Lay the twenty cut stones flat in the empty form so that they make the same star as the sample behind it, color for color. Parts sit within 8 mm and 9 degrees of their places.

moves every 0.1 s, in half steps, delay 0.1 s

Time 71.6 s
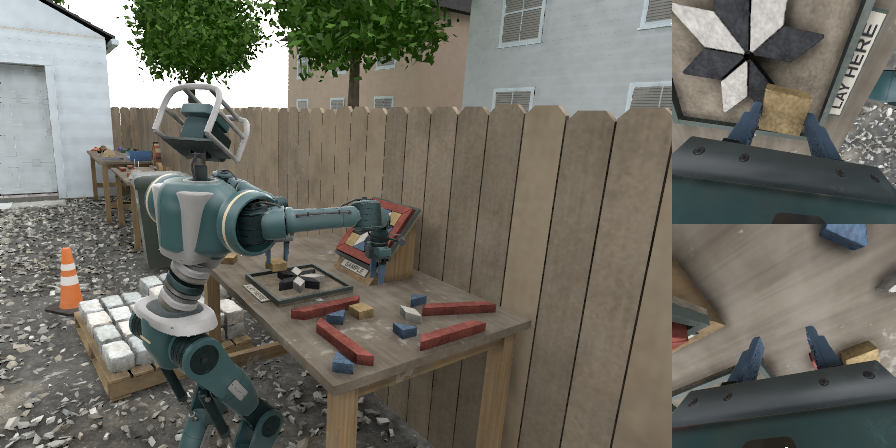C513 R548640626500600500536500407058e527568555 L454637648500600501412500452058e395568693

R613504460498478499500 L549500398498494499500e591506445
R598510466500480500500 L541502412e577508447
R570514477501484498500 L532506433500496500500e555506457
R540520486500490497500 L520512457e534504471
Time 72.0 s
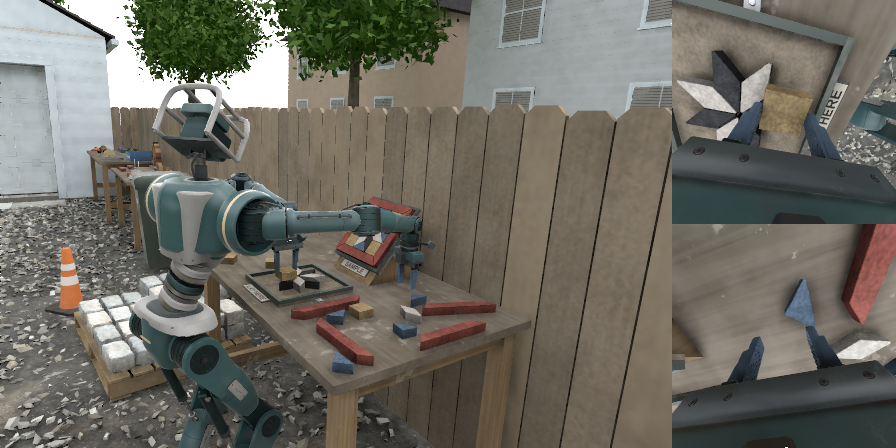C513 R574641616499600500551501414058e527574560 L465637625500600500414500449058e418569680

R518518494 L509510479
R506506502 L505500494
R500502503
hold
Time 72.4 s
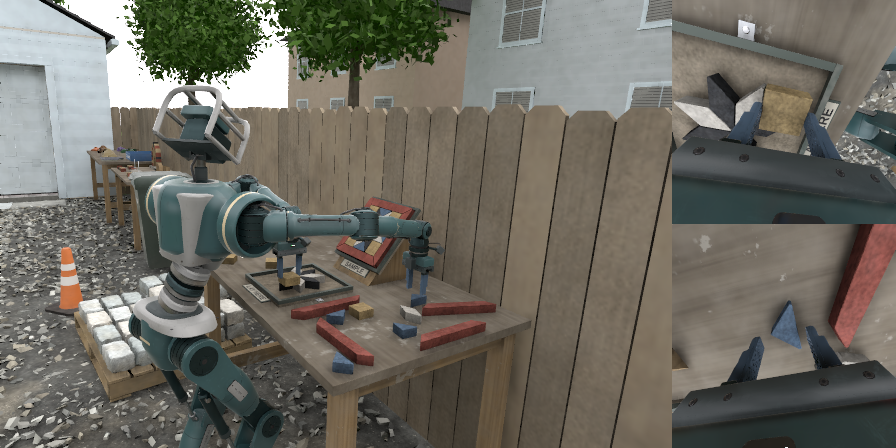C513 R578644615500600500554500416058e526576562 L467639621500600501415500448058e420570677

L500500500
R500506500500498500500 L499504502498500499490
R500518500500496500500 L497510503498498499500
R500526500500496500500 L496518505501498496500
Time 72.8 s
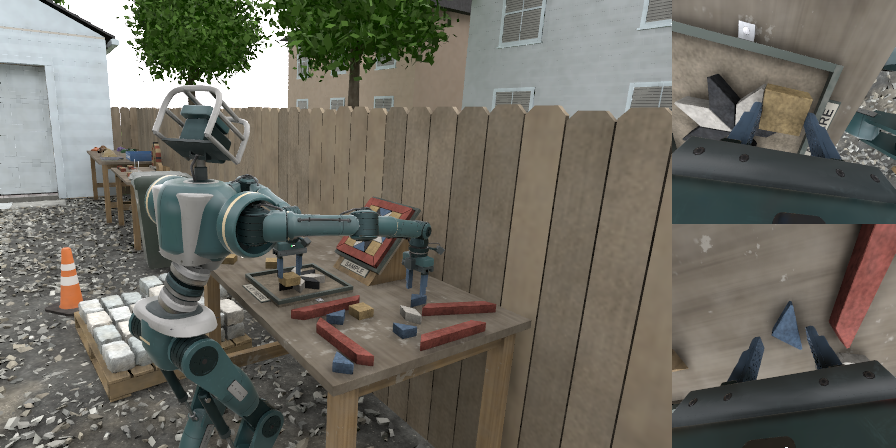C513 R578645615501600500554500416058e526577562 L467640621500600500415500448058e419571678

R500524500 L496526502505500494500
R500514500500498500460 L497528500506500492500
R500506500500498500460 L499524502505500491500
R500500500500500500460 L499520504504500493500
